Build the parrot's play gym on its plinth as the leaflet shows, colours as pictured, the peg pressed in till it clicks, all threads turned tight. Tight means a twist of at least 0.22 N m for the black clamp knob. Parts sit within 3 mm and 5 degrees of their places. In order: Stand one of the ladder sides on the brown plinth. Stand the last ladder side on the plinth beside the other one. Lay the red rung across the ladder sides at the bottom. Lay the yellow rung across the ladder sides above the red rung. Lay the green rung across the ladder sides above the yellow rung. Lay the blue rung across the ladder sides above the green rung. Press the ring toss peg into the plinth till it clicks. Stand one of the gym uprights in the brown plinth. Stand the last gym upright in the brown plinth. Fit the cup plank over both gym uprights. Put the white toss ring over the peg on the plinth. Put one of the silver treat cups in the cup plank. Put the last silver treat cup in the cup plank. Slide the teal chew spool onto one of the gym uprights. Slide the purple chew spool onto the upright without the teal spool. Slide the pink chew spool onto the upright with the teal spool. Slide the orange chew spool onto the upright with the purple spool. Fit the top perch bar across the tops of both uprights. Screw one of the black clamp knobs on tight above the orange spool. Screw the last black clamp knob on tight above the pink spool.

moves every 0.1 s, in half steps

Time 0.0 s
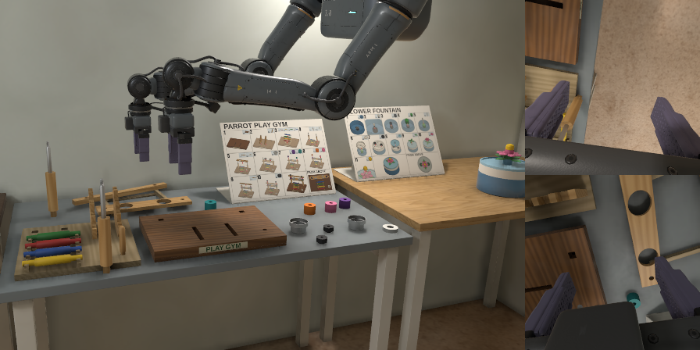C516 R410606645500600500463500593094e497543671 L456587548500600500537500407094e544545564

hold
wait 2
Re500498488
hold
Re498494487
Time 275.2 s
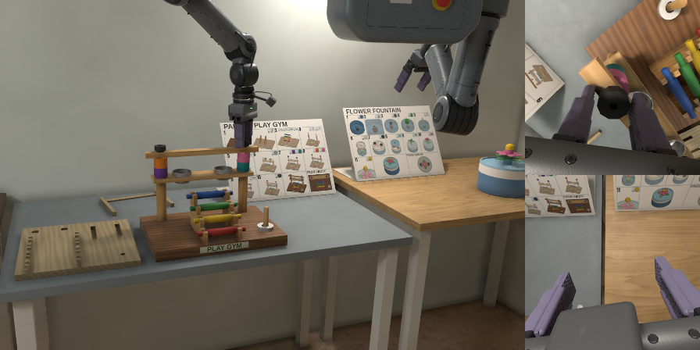C516 R623552685474587543585500552094e628557589 L489595648501600499464500407040e445480610

L500500500500400500500
L500500500500398500500
L501500502500398500500
L500500500500398500500e499508496
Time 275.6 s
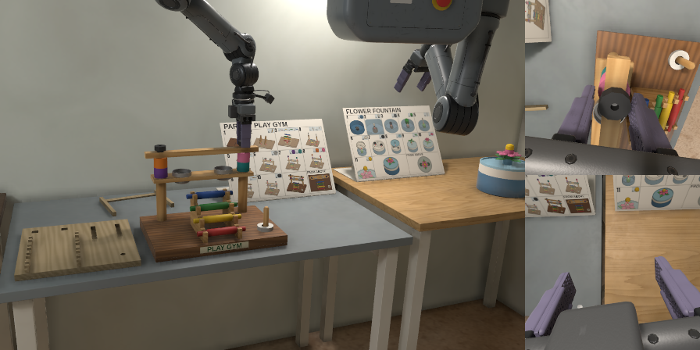C516 R623552685474587543585500552094e628557589 L489595649501600500539500408040e444484607

L499500498500398500500
L498500501500398500500
L500502500500398500500
L500500500500398500500
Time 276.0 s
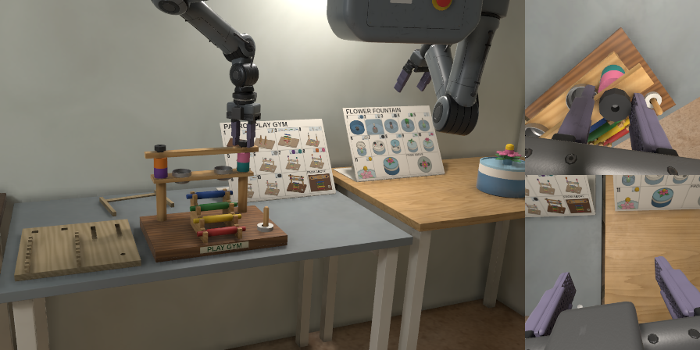C516 R623552685474587543585500552094e628557589 L489596649501600501593500463040e443486605

L500500500500398500500
L500500500500398500500e502508499
L500500500500398500500
L500500500500398500500
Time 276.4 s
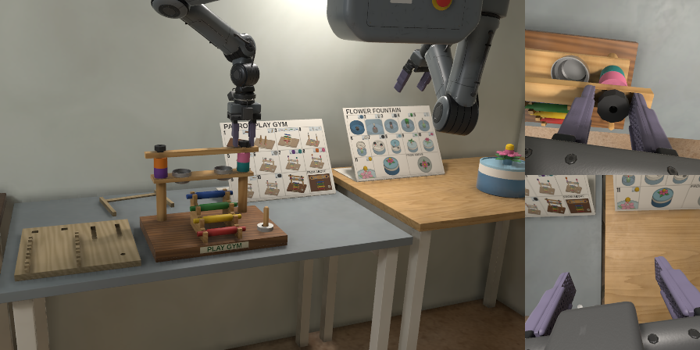C516 R623552685474587543585500552094e628557589 L489595649500600501592499539040e443488604

L499500498498396501500
L500500500500396500500
L500500500500398500500e502508499
L500500500500398500500
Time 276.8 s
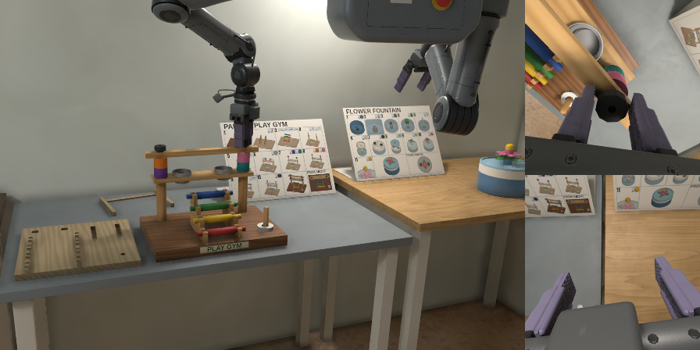C516 R623552685474587543585500552094e628557589 L489596648499600500537500593040e443491603

L499500503500398500500
L499500498500398500500
L501500497500398500500e501506497
L500500500500398500500
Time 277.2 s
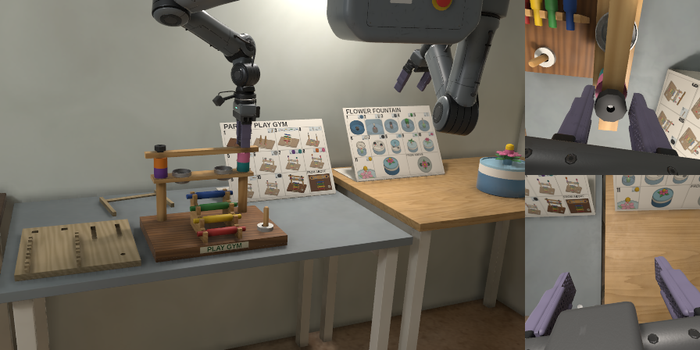C516 R623552685474587543585500552094e628557589 L489595648499600500461500592040e443493602

L501500502500398500500
L502500499500404500500
L500500500500440500500
hold
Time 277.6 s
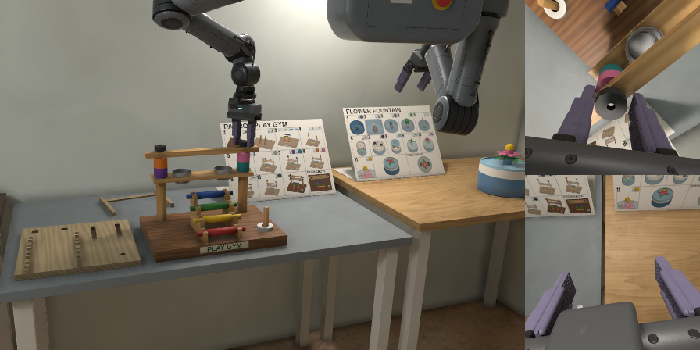C516 R623552685474587543585500552094e628557589 L489595648499600499413500550040e444495601

hold
L500500500500500500460
hold
L500500500
hold
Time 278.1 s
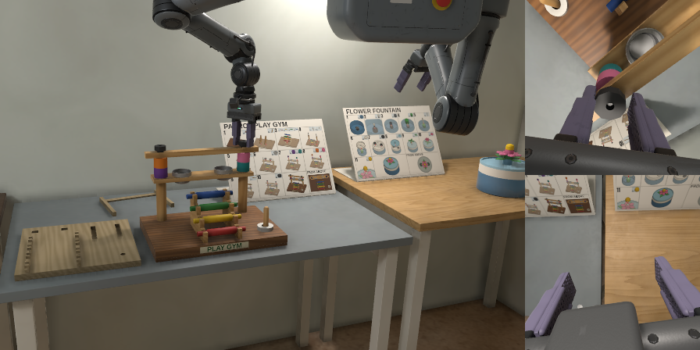C516 R623552685474587543585500552094e628557589 L489595649499600499413500549032e444495601

hold
hold
hold
hold
L499500498500544500500e499488506
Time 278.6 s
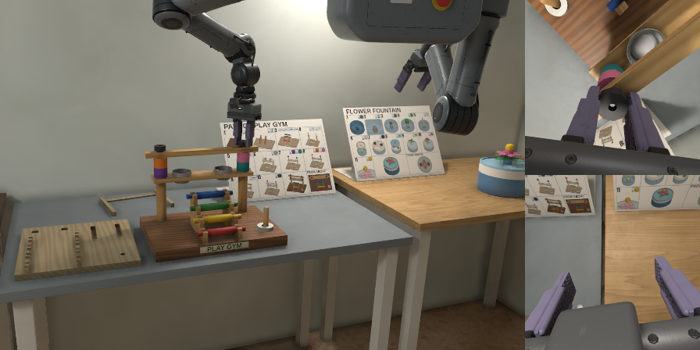C516 R623552685474587543585500552094e628557589 L489595649499600499413500549030e444495601

L499500498500588500500
L500500500500602500500
L500500500498604501500
L498500501498602501500
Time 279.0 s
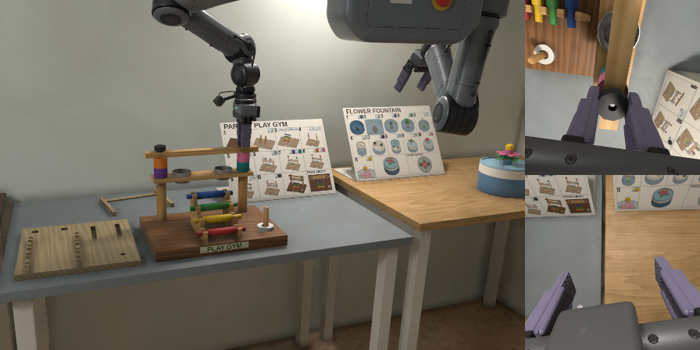C516 R623552685474587543585500552094e628557589 L489595649500600500476500597030e443493602

L498500501498602501500
L499500498499604503500e502488511
L499500498499604503500
L498500501499602503500
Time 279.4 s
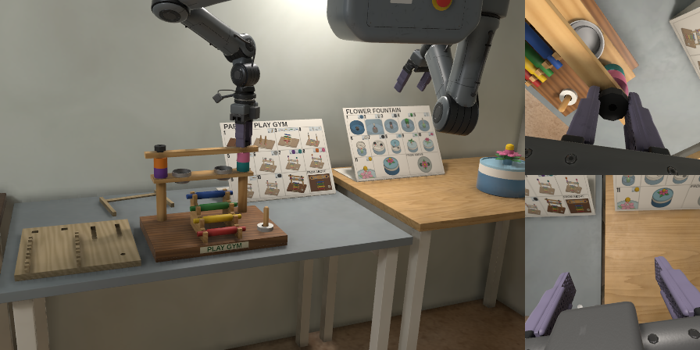C516 R623552685474587543585500552094e628557589 L489595648500600501552499585030e443491603

L498500501499602503500e501488509
L498500501501604502500
L498500501501602502500
L498500501501602502500e503484512
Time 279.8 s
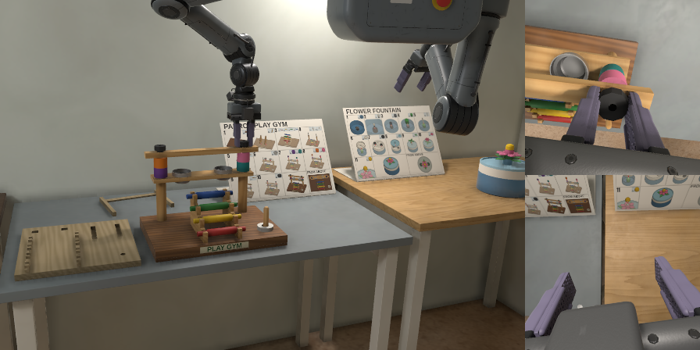C516 R623552685474587543585500552094e628557589 L489595648501600501594499533030e443489604

L498500501501604502500
L498500501502604503500
L498500501502602503500
L498500501501602502500
